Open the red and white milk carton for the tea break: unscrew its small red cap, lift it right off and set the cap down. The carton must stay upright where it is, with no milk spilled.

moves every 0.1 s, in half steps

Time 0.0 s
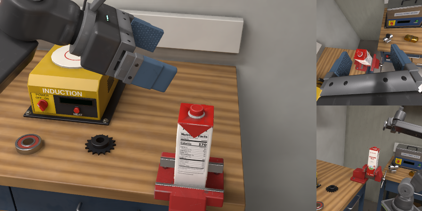C535 R503562368589543517515508402094

hold
R502500504514508502500
R507500511537518508500
R514504519562532517500
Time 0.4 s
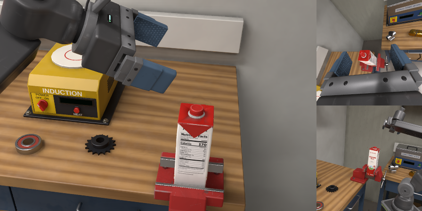C535 R504562369589543517509520402094

R521508524582542527500
R523512528589552536500
R521516528589556542500
R519518528586562547500
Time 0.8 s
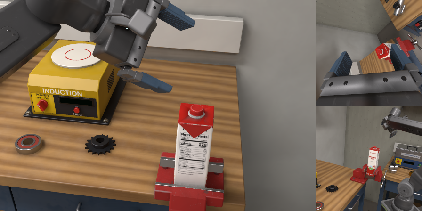C535 R508565375582556516462572442094

R519520528582566547500
R519522528578570546500
R517522526576574546491
R517522526569580544500
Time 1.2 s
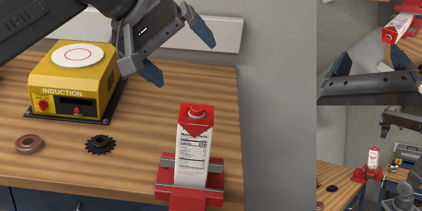C535 R512569380569571514428569504094

R517524526565584545481
R517526524561588543500
R515526523555592542481
R513528523549596541500
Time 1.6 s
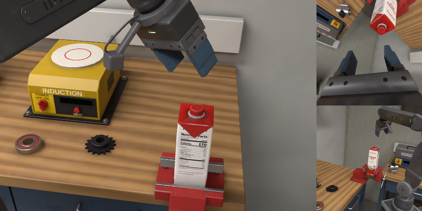C535 R516575386549587509443524579066

R513530523545598539490
R512530521540600538500
R512530519534604536490
R510532517528606535500
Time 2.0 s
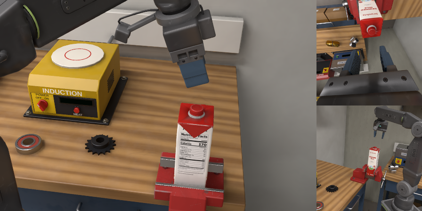C535 R518581390530595505510491599047

R508534517522608536500
R508536513518610534500
R505538511512610533500
R503536510505610528500
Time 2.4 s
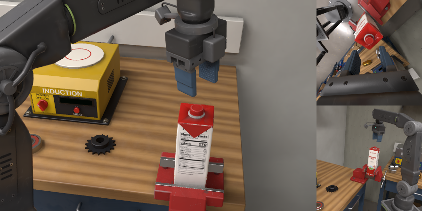C535 R519588393510599502572491569047

R501532508502610522500
R500528504501600512500
R500524500501584506500
R500516500500556502500
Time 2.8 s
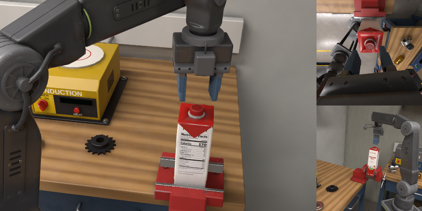C535 R520594394500600500600500500047

hold
R500502500500506498500
hold
hold
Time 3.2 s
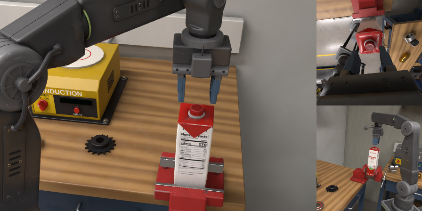C535 R520595394500600500600500493047

R502522502
R504544502
R504548500
R502534498
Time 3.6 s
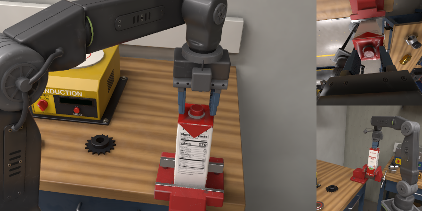C535 R520602394500600500600500494047

R500518500
hold
hold
R500498500500500500460
R500498500500500500460
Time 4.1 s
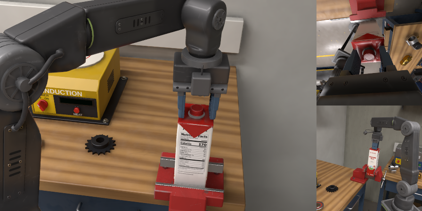C535 R520604394500600500600500494047

R500500500500500500460
hold
R500500500500500500462
hold
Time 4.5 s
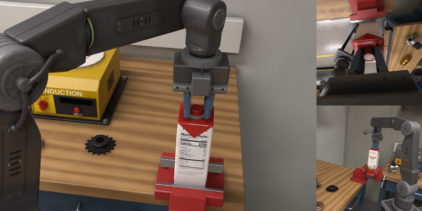C535 R520604394500600500600500494027

hold
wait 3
R500500500500476500500
R500500500500448500500
R500500500500418500500
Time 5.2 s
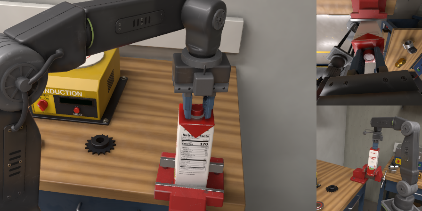C535 R520604394501600500599499510026

R500498500500400500500
R500498500498390500500
R500498498498388500500
R500498498500388500500
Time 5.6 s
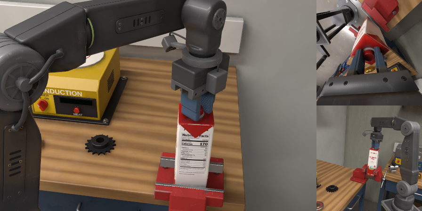C535 R520604394501600500573499568026

R500498498500388500500
R500498498498388500500
R500498498498388500500
R500498498498388500500
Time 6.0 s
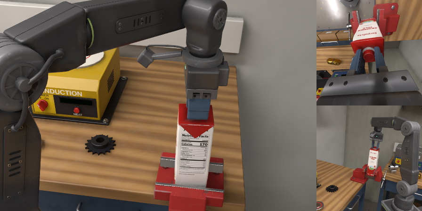C535 R520604394500600501492499600026

R500498498498388500500
R500498498498388500500
R500498498498388498500
R500498498498388498500
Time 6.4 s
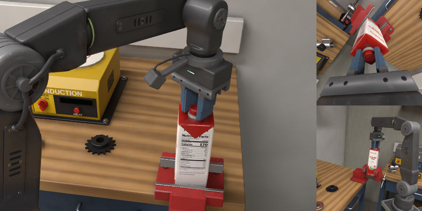C535 R520603394500600501423499564026

R500498498498388498500
R500498498498388498500
R500498498498388498500
R502498498498388498500
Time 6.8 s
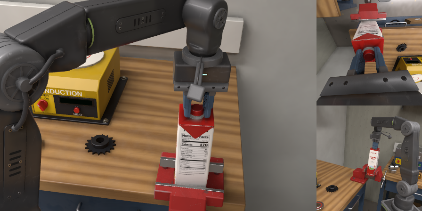C535 R520603394499600501400499500026

R502498498498388498500
R502498498500388498500
R500498500500388498500
R500498500500390498500
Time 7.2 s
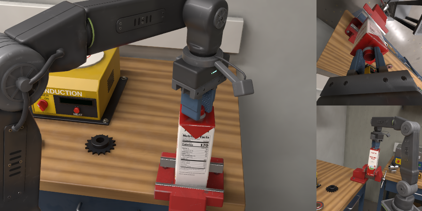C535 R520603394500600500438500422026

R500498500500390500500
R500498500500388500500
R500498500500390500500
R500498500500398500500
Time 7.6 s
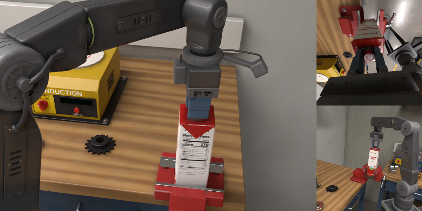C535 R520603394500600500512500401026

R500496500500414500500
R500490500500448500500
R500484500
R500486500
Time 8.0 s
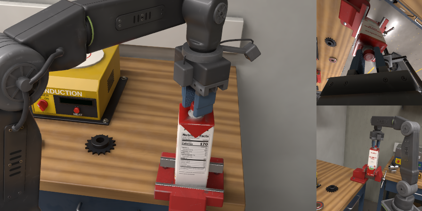C535 R520601394500600500550500414027

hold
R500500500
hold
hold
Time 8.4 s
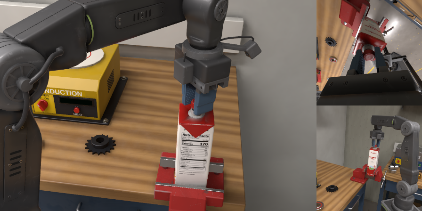C535 R520600394500600500550500413027

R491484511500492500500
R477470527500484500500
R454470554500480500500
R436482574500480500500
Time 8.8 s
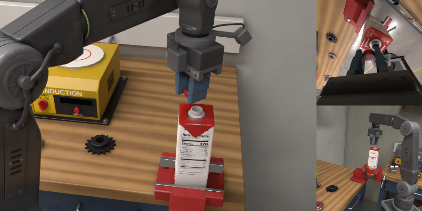C535 R515596399500600500558500418027

R425500587500480500500
R425516587500480500500
R427534585500480502500
R433550580502480502500
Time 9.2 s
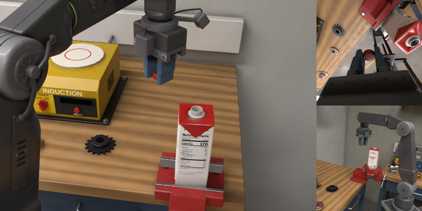C535 R500598417500600499569499428026

R440566571502480500500
R447580562502480500500
R455594551500480500500
R464604540500480502500
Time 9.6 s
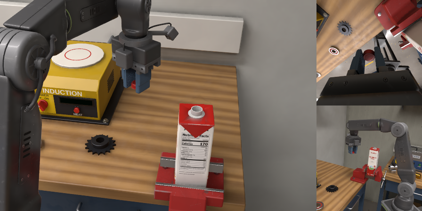C535 R489614431500600500579499438026

R475610529500480502500
R484612520502482500500
R489614513502488500500
R493616509
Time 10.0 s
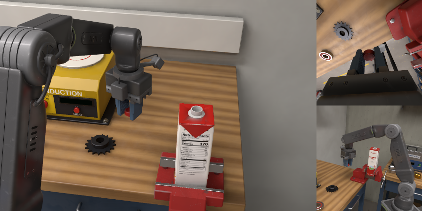C535 R485638435500600500586500448026

R494616505
R496614502
R498602500
R500586500
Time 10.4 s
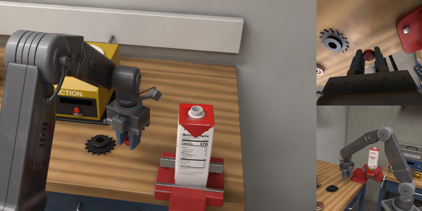C535 R484661436500600500586500449026

R500568500
R500552500
R500538500
R500528500
